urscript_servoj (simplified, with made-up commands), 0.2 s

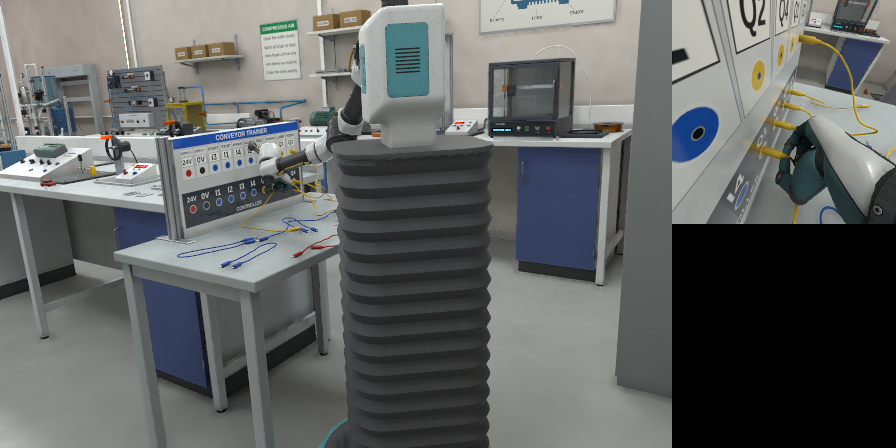R joints 13 42 49 -6 -64 133, 342 -747 860, 38 -32 -87, -65 -76 0, 0, tips 17 39 105, 19 53 107, 7 43 65, -10 41 57, -21 41 52. Torso joints 432. Base. Camera 235 1343 1256, -6 -97 -25, -100 8 -6
servoj([0.2277, 0.7371, 0.8578, -0.0981, -1.1105, 2.3195])
rq_move(255)
set_thumb([0.017, 0.039, 0.105])
set_index([0.019, 0.053, 0.107])
set_middle([0.007, 0.043, 0.065])
set_ring([-0.010, 0.041, 0.057])
set_little([-0.021, 0.041, 0.052])
set_torso([0.432])
set_base([0.000, 0.000, 0.0000])

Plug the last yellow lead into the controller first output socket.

servoj([0.2621, 0.7338, 0.8270, -0.1091, -1.0905, 2.2983])
set_thumb([0.020, 0.053, 0.097])
set_index([0.022, 0.038, 0.097])
set_middle([0.007, 0.044, 0.063])
set_ring([-0.010, 0.042, 0.056])
set_little([-0.021, 0.041, 0.051])
set_base([0.000, 0.000, 0.0001])
